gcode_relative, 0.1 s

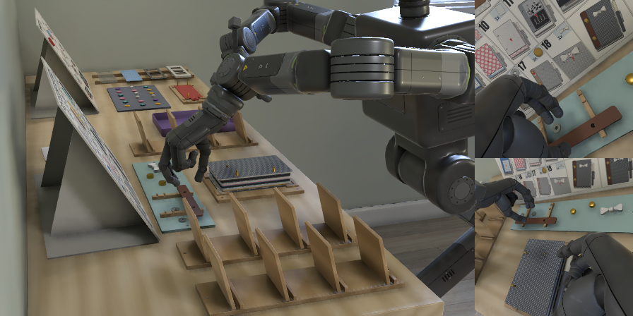R 387 -121 126, -31 83 -46, 93 15 -34, 71, tips 15 -12 123, 16 105 124, 6 43 78, -10 40 66, -22 40 59. L 564 69 55, 0 0 -100, -100 1 0, 30, tips 15 -24 124, 24 -69 125, 6 -69 125, -10 -40 66, -22 -39 60. Base. Camera 825 1295 531, -27 -90 -33, -96 29 0

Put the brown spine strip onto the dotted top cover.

T1 G91 G1 X0.0 Y0.0 Z0.0 A0.0 B0.0 C0.0 S71.8
